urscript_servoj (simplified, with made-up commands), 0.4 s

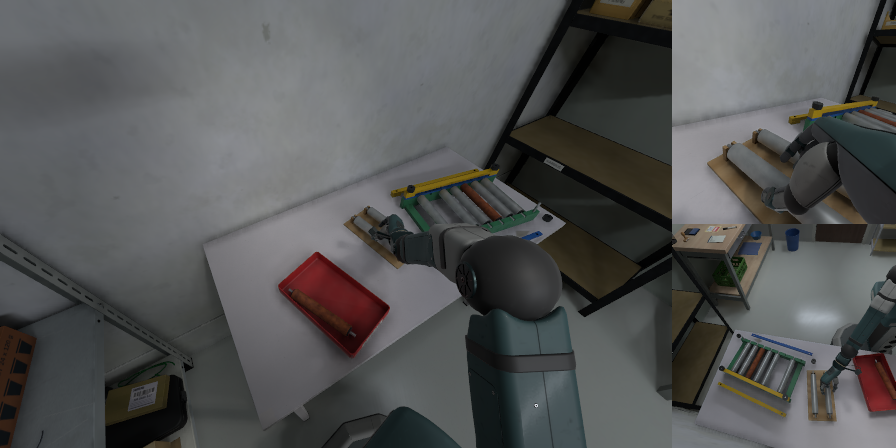R joints -50 48 97 -20 44, 475 555 59, -6 57 -82, 95 28 12, 25, tips 15 19 124, 15 75 125, 7 44 74. Torso joints 543. Base. Head 48 49. Camera -8 231 742, 44 49 -75, 74 -67 0
servoj([-0.8789, 0.8342, 1.6987, -0.3469, 0.7631])
rq_move(188)
set_thumb([0.015, 0.019, 0.124])
set_index([0.015, 0.075, 0.125])
set_middle([0.007, 0.044, 0.074])
set_torso([0.543])
set_base([0.000, 0.000, 0.0000])
set_head([0.8361, 0.8535])

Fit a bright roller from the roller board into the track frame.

servoj([-0.8747, 0.8810, 1.6848, -0.3871, 0.7603])
set_base([0.000, 0.000, -0.0003])
